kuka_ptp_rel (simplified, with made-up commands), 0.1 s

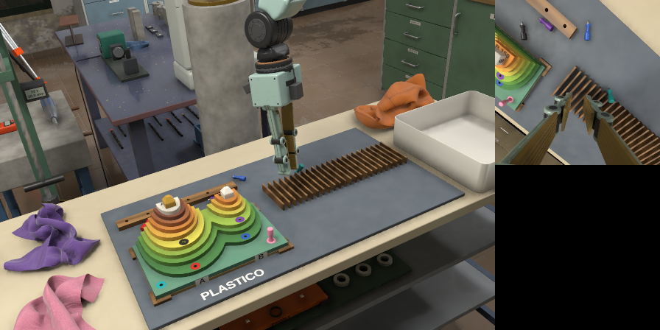R joints -11 53 96 11 41 -8, 783 188 96, -18 10 -98, 16 -98 -13, 28. Torso joints 240. Camera 116 1029 751, 59 -62 -52, -75 -65 -9

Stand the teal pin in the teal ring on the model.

PTP_REL {A1 0.89, A2 -0.08, A3 0.63, A4 -1.14, A5 -1.97, A6 -2.88}
